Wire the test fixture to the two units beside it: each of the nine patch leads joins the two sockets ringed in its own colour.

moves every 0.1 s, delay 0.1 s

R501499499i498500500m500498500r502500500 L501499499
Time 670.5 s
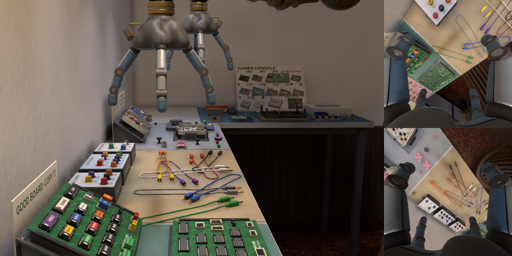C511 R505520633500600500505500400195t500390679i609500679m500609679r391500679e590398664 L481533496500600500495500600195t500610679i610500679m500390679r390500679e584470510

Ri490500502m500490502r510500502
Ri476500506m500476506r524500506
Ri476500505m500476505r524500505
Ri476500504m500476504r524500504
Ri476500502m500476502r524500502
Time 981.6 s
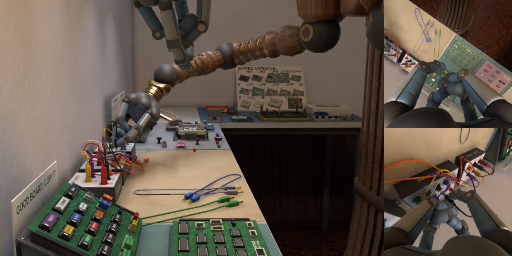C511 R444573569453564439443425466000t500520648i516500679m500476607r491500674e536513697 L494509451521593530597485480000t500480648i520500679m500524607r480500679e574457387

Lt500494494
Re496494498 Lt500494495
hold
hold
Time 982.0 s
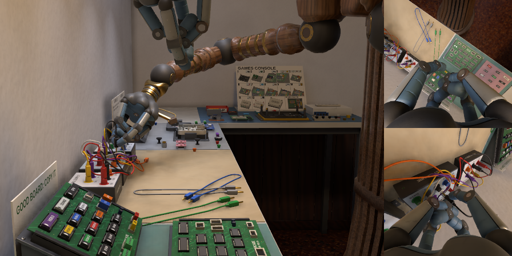C511 R444573569456564437442426465000t500520648i516500679m500476607r491500674e535508697 L494508451521593530597485480000t500480650i520500679m500524608r480500679e575456387

R501499500 Lt500494491
hold
R501501500 Lt500494491
R502504501
R502505501 Lt500494494
R502505501
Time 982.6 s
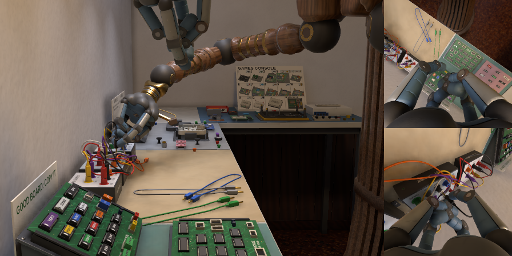C511 R444574569456564437442426465000t500520649i516500679m500475607r491500674e535509697 L494509451521593530597485480000t500480648i520500679m500524607r480500679e575457387

R502505500 Lt500494495
R501504500
R500503500 Lt500494494
R501503500
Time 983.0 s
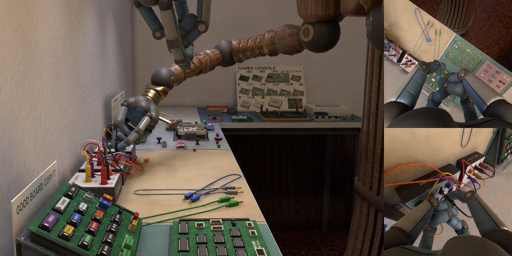C511 R444576569456564437442426465000t500520648i516500679m500476607r491500674e535511697 L494508451521593530597485480000t500480650i520500679m500524608r480500679e574457387

R501503500 Lt500494491
hold
hold
R501500500 Lt500494493
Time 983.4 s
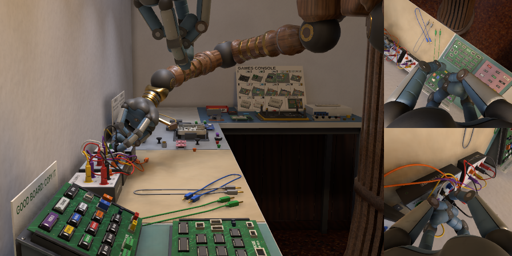C511 R444577569456564437442426465000t500520649i516501679m500475607r491501673e535512697 L495508451521593530597485480000t500480648i520500679m500524607r480500679e574457387

hold
R501502500 Lt500494494
R501505500 Lt500494494
R501507500 Lt500494495
R501508500
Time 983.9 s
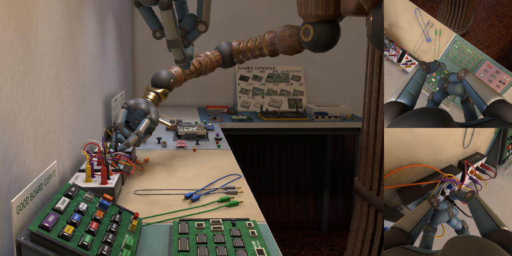C511 R444578569456564437442426465000t500520648i516501679m500476607r491501673e535513697 L495509451521593530597485480000t500480650i520500679m500524607r480500679e574457387

R501508500
R501508499 Lt500494491
R501508499
R501507499 Lt500494491
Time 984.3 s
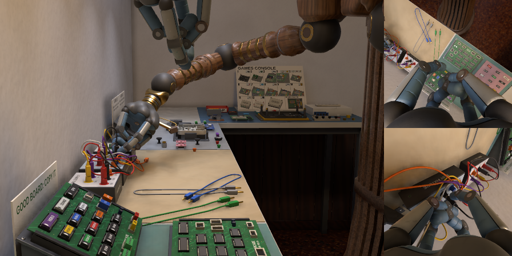C511 R444581569456564437443426466000t500520648i517502679m500476607r492504672e536515697 L495508451521593530597485480000t500480649i520500679m500524608r480500679e574457387

R501505499
R501505499 Lt500494494
hold
R501503498 Lt500494495
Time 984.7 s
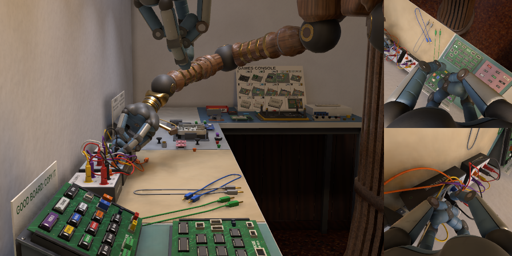C511 R444582569456563437443426466000t500520648i517503679m500476607r493505671e536515697 L495508451521593530597485480000t500480649i520500679m500524607r480500679e574457387

R501502498
Lt500494494
hold
Lt500494491
hold
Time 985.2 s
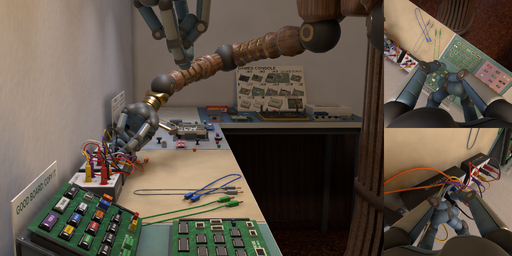C511 R444581569456564437443426466000t500520648i517502679m500476607r492505672e536515696 L495508451521593530597485480000t500480648i520500679m500524608r480500679e574457387

Rt500506494i499500500r490500500
Rt500506495 Lt500494493
hold
Rt500506494r489500501 Lt500494494
Rt500509487i500500499r491500503 Lt500494494
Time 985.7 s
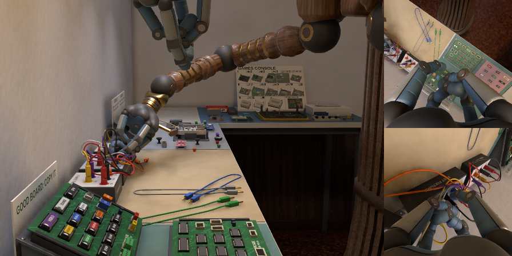C511 R444582569456564437442426465000t500520649i517503679m500476607r483505671e535516696 L494509451521593530597485480000t500480649i520500679m500524607r480500679e574457387

Rt500510485r495500503 Lt500494495
Rt500508487
Rt500506491
Rt500505494r501500500 Lt500494491
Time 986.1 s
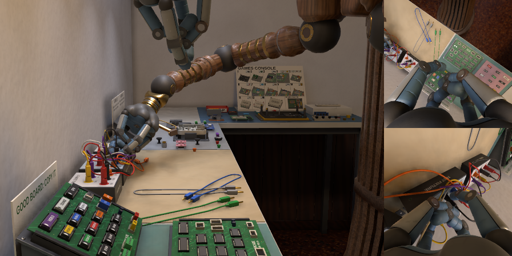C511 R444582569456564437442426465000t500520647i517503679m500475606r478505674e535516696 L494508451521593530597485480000t500480649i520500679m500524608r480500679e575456387

Rt500505496i500500501
Lt500494491
Rt500505496i499500501
Ri499500500
Rt500506492 Lt500494494
Lt500494495
Lt500494495
Rt500506493i500500499
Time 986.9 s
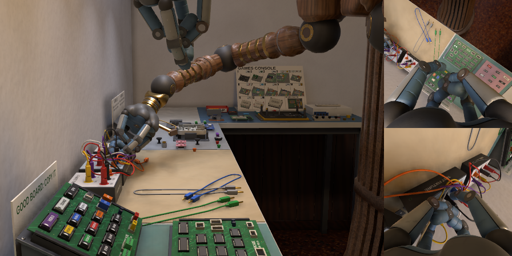C511 R444582569456564437442426465000t500520648i517503680m500476607r478505674e535516696 L494508451521593530597485480000t500480650i520500679m500524607r480500679e574457387

Ri500500498
Rt500506494 Lt500494491
Rt500506494i499500498
Rt500505495i499500500
Ri498500501 Lt500494493
Ri497500502
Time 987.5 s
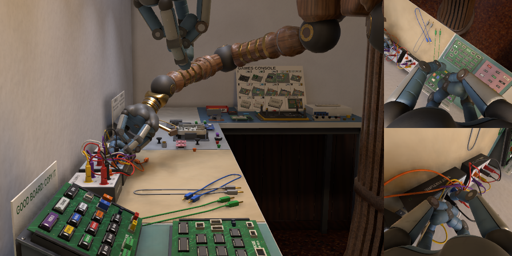C511 R444582569456564437442426465000t500520650i517503678m500476607r478505674e535516696 L494509451521593530597485480000t500480648i520500679m500524607r480500679e575457387

Rt500506492i496500501 Lt500494494
Rt500506491i497500501 Lt500494494
R504495503i498500499 L501502504500502500500t500494495
R509488506501501500500t500506493i499500498e504491505 L501508509499506499500
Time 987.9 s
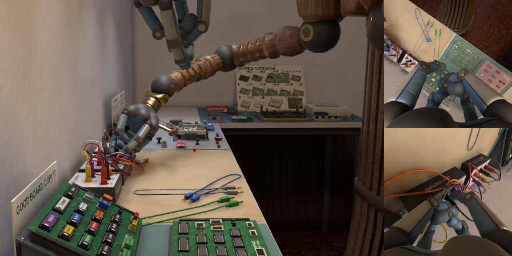C511 R444582569456564437442426465000t500520648i516503681m500476607r478505674e536515697 L495509451521593530597485479000t500480650i520500679m500524607r480500679e574457387

R515479508504503499500i505500499e505486507 L502514515497510497500
R520472510508506498500t500506494i505499499r500499500e503481506 L502518520496513497500t500494491
R522469514511508498500t500506495i504499500r501497503e500474504 L501520523496516497500
R521468517513509497500i501498500r503496503e495463501 L502522524495517497500t500494491
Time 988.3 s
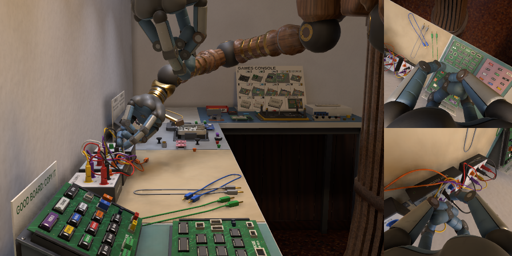C511 R451572573453570446439430463000t500520649i519502679m500476607r478505674e539507700 L495516458529593522591480464000t500480649i520500679m500524608r480500679e563459391

R519469523513507495500t500506495r504497502 L502522524495517497500
R518470531510504493500t500506494i500499500r501498503 L502522524495516498500t500494494
R517471537508503492500t500506491r500499502 L502522524495516498500
R517470539507502491500 L503522524495517498500t500494495e466505521
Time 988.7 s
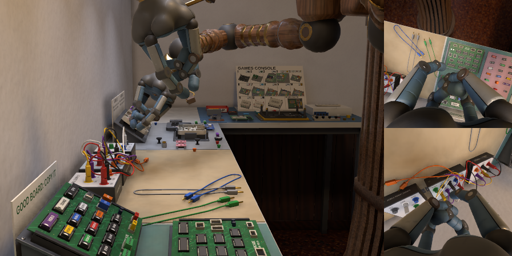C511 R459560586455581463430442458000t500520650i519501679m500477607r480501678e542487703 L495526468537593507578473444000t500480649i520500679m500524607r480500679e548462398

R516470540506501491500r500499500 L503521525495517499500
R515471541505500491500i501499500e526465509 L503521524494517499500t500494494
R515472541505500491500e526470508 L503522523494517499500
R515472540504500491500t500506494e525475506 L503521524495517500500t500494491
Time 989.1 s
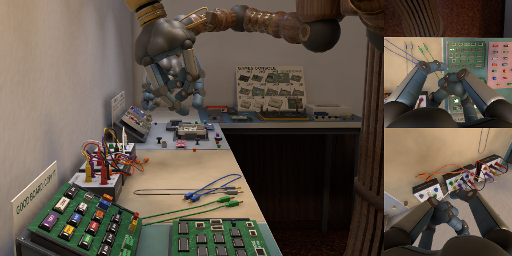C511 R467547604465589471423455455000t500520648i519500679m500476607r480500679e555471708 L496536478539591488560465428000t500480650i520500679m500524608r480500679e535464408

R514473540504500491500t500506495 L504521524495517500500e472498529
R514472541504500491500 L504521523495517500500e474487533
R514472541504500491500t500506494 L504520523495516501500t500494493e475492533
R514473541504500491500 L504520523495516501500e475504530
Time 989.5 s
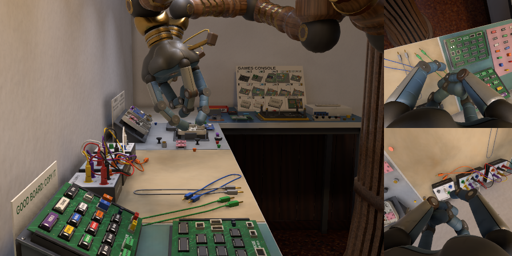C511 R473536622477594476418468453000t500520650i520500679m500476607r480500679e567462711 L497546488535589471539458418000t500480648i520500679m500524607r480500679e523461422

R514473541503500491500t500506491 L504521522495517502500t500494494e475509530
R514472541503500491500 L504521521495517502500t500494494e476509532
R514472540503500491500 L504520521496517502500t500494495e478510532
R514473540503500491500 L505519521496517502500e480510532
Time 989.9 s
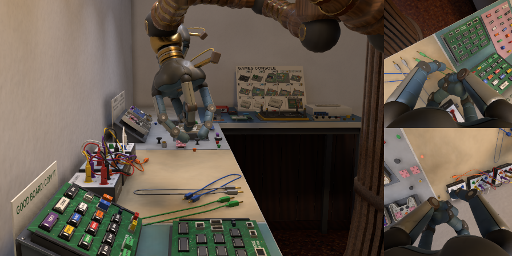C511 R480524641489598481414481452000t500520648i520500679m500476607r480500679e576456711 L498555498523587456518451414000t500480650i520500679m500524607r480500679e513465436

R513473540503500491500e503506503 L505519521496517502500e481510533
R513474540503500491500t500506494e500509503 L505519522496517502500t500494491e482510534
R512477538503500492500t500506495 L505519522496517503500e484501539
R511479532503500493500 L505519521496517503500t500494491e487491543
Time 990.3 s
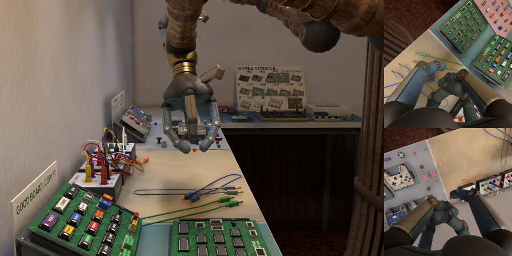C511 R486513659501599484413494452000t500520649i520500679m500476607r480500679e580456712 L500564508508584446497446416000t500480649i520500679m500524608r480500679e505467451

R508484521502500495500t500506495 L505518520496517504500e488496542
R504492508t500506494 L505518520496517504500t500494494e488508537
R501497500501500499500t500506491 L505520520497517503500e489513534
L505522519497517503500t500494495e491513535
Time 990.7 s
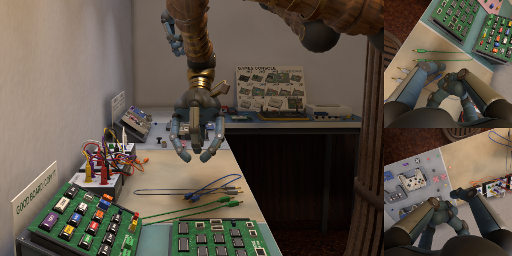C511 R489508667507599486412499452000t500520650i520500679m500477607r480500679e581454711 L501573517489579440478439424000t500480649i520500679m500524607r480500679e500469469

L505523519497517504500e492514535
R502499499 L506524519498516504500t500494494e493517533
L505524516498514504500e494518528
Rt500506494 L504524511499510503500t500494491e496518522
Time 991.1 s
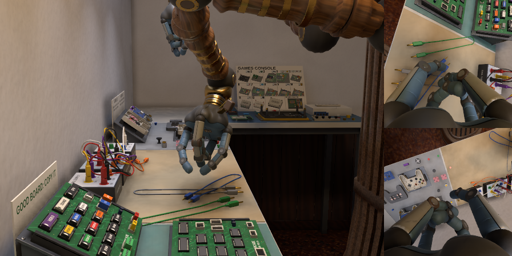C511 R488508667507599487412500452000t500520648i520500679m500476607r480500679e581454711 L502583526470575442464434434000t500480650i520500679m500524608r480500679e497476484

Rt500506495 L503518506500506502500e498513514
L502509501e499507505
Rt500506494 L501503499t500494493e500503502
hold
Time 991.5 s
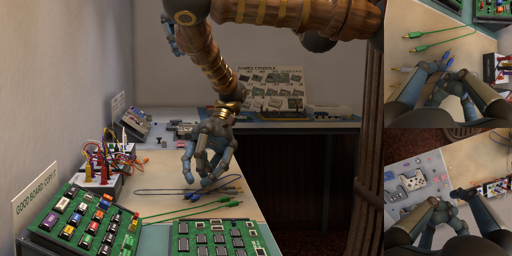C511 R488508667507599487412500452000t500520650i520500679m500476607r480500679e581454711 L502590528464574443460433438000t500480648i520500679m500524607r480500679e497479488

Rt500506491 Lt500494494
Lt500494494
Lt500494495
hold
hold
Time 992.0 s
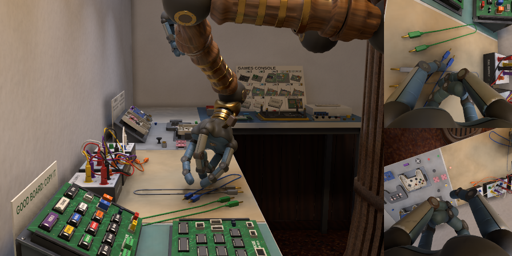C511 R488508667507599487412500452000t500520648i520500679m500476607r480500679e581454711 L502590528464574444460433437000t500480650i520500679m500524607r480500679e497479488

R501499498t500506494 L500499498t500494491
R501499497t500506495 L500499497
Lt500494491
Rt500506495 L501500499
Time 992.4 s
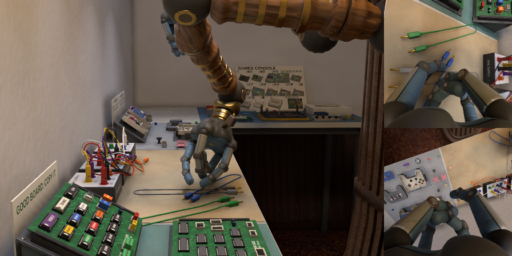C511 R488509667507599487412500452000t500520650i520500679m500476607r480500679e580454711 L502590528464574444460433437000t500480648i520500679m500524607r480500679e497479487

Rt500506494
Rt500506491 Lt500494494
L499501498499497500500t500494495
L497504497498493501500t500494495
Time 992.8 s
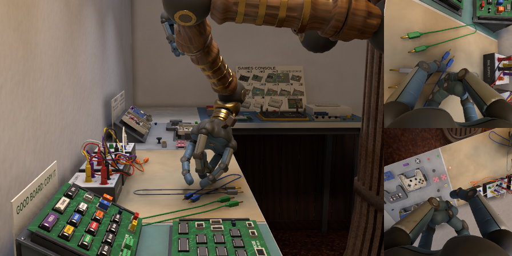C511 R488508667507599487412500452000t500520649i520500679m500476607r480500679e581454711 L502590528464574443461433437000t500480649i520500679m500524607r480500679e497480487

L496506497498491501500
L496506497498491501500
Rt500506494 L496506497498491501500t500494491
Rt500506495 L496505496498492501500
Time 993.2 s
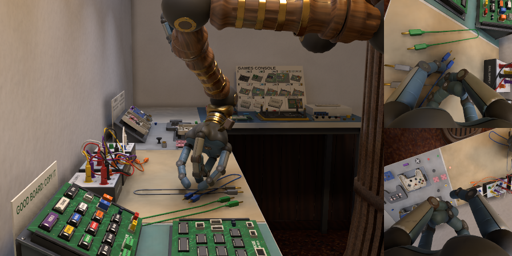C511 R488509667507599487412500452000t500520648i520500679m500476607r480500679e581454711 L500593526471572436470430435000t500480650i520500679m500524608r480500679e496484488

L496505494
Rt500506494 L496506492500499500500t500494493
L496505490
Rt500506491 L495502489t500494494
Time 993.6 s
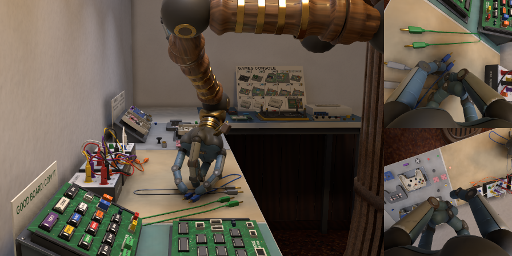C511 R488508667507599487412500452000t500520650i520500679m500476607r480500679e581454711 L498596524475571434474429434000t500480648i519500679m500524607r480500679e496486486

L497501493t500494494e500496497
L499501497t500494495i501501500
Li502500500
Li503500501
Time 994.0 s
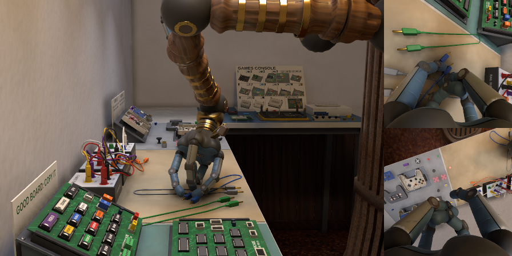C511 R488508667507599487412500452000t500520648i520500679m500476607r480500679e581454711 L496596522475571434474429434000t500480650i519501679m500524608r481501679e496485486

Rt500506494 Lt500494491i503499501r498498501
Rt500506495 Li503498502r497497502
Lt500494491i490498499r510497499
Rt500506495 Li481499490r519499489
Rt500506493 Lt500494494r518499489
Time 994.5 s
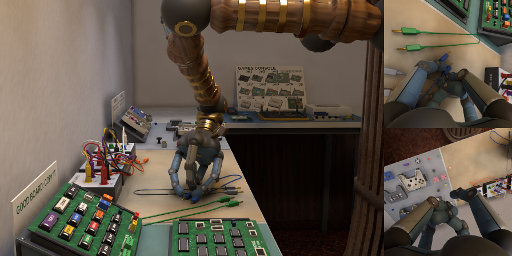C511 R488508667507599487412500452000t500520650i520500679m500476607r480500679e581454711 L496596522474571434474429434000t500480648i517500679m500524607r484500679e496485486

Rt500506491 Li488499491r512498491
Lt500494495
Li489498493
Lt500494494
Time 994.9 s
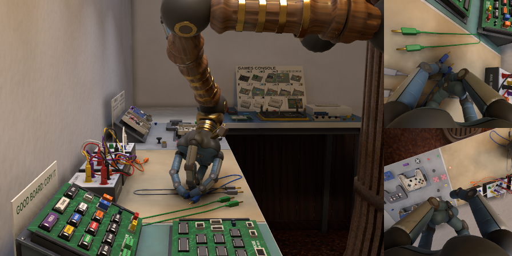C511 R488509667507599487412500452000t500520648i520500679m500476607r480500679e580454711 L496596521475571434474429434000t500480649i514500676m500524607r487500676e496485486

hold
Rt500506494
Rt500506495
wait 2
Rt500506493 L501492499503499499500
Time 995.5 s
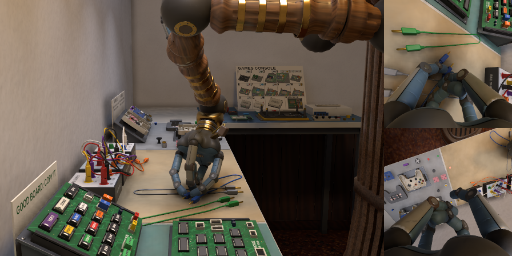C511 R488508667507599487412500452000t500520650i520500679m500476607r480500679e581454711 L496596522474571434474429434000t500480650i514499676m500524608r487499676e496485486

Rt500506491 L500485499506497498500
L497478499510496497500
L495475500513494496500
L493475502514492496500
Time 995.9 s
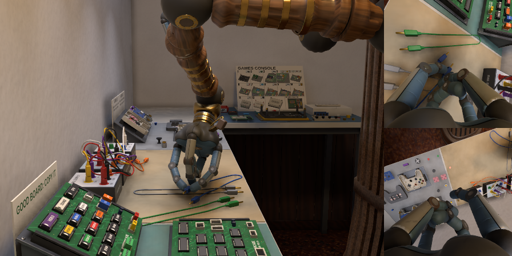C511 R488509667507599487412500452000t500520648i520500679m500476607r480500679e581454711 L495589522480579441475438426000t500480650i514498676m500524607r487498676e498478473

L491476505515491496500e509486464
Rt500506494 L489479507515490496500e509491468
Rt500506495 L489481508515490497500e509497468
L489483508515489498500e509501469
